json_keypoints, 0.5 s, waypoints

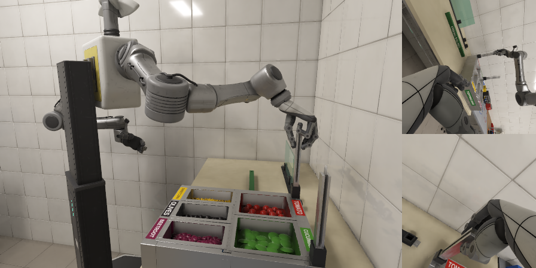R 401 -702 286, 0 0 -100, 63 -78 0, 10, tips 16 36 134, 25 62 135, 7 63 135, -11 47 60. L 99 -17 214, -55 -80 24, -68 59 43, 104, tips 9 10 133, 25 -112 135, 6 -113 135, -11 -113 131. Base. Camera -319 -1154 490, 58 79 -21, 81 -59 -1
{"right": {"points": [401.2, -702.0, 406.2, 391.8, -690.1, 286.2, 411.0, -713.7, 286.2], "thumb": [16.2, 35.8, 133.8], "index": [25.0, 62.0, 135.4], "middle": [6.7, 62.9, 134.7], "ring": [-10.8, 47.0, 60.1]}, "left": {"points": [164.9, 79.8, 186.0, 57.2, 19.9, 241.2, 141.4, -53.1, 187.5], "thumb": [8.8, 9.9, 133.1], "index": [24.9, -112.4, 134.9], "middle": [6.5, -112.6, 135.3], "ring": [-11.4, -113.3, 131.3]}, "base": [0.0, 0.0, 0.000]}

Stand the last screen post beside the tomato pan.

{"right": {"points": [399.8, -702.5, 393.7, 393.8, -694.6, 273.7, 406.4, -710.1, 273.7], "thumb": [13.2, 59.8, 124.8], "index": [23.4, 48.3, 130.5], "middle": [6.5, 52.9, 130.2], "ring": [-10.8, 47.0, 60.2]}, "left": {"points": [164.6, 79.8, 186.0, 56.9, 20.0, 241.2, 141.1, -53.1, 187.6], "index": [24.9, -112.5, 134.8], "middle": [6.5, -112.5, 135.3]}, "base": [0.0, 0.2, 0.000]}
